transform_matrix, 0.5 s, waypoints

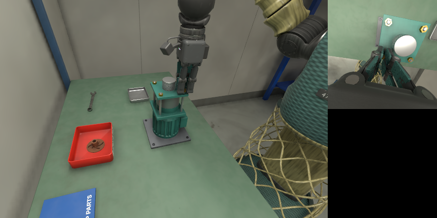R 610 -213 986, 0 0 -100, -28 -96 0, 8. Camera 869 151 1234, -37 -70 -61, -90 43 5
matrix: 0.961 -0.277 -0.004 0.610 -0.277 -0.961 0.004 -0.213 -0.005 -0.003 -1.000 0.986; gripper: 0.008

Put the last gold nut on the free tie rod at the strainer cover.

matrix: 0.152 -0.988 -0.008 0.610 -0.988 -0.152 0.003 -0.214 -0.004 0.008 -1.000 0.985; gripper: 0.000
